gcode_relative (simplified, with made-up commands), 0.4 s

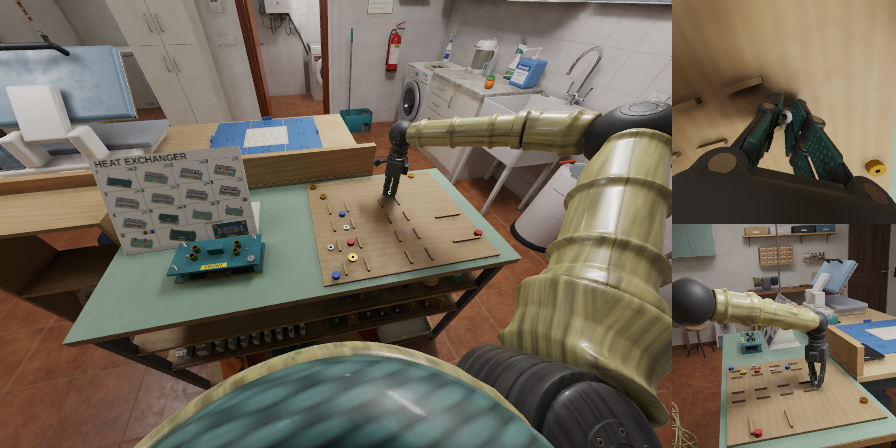R 746 -477 40, -1 0 -100, 73 -68 -1, 15. Base. Head -19 46. Camera 127 -28 597, 66 -23 -72, -33 -94 0

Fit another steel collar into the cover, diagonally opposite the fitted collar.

G91 G1 X-2.9 Y40.5 Z65.8 A0.0 B0.0 C0.0 S8.7
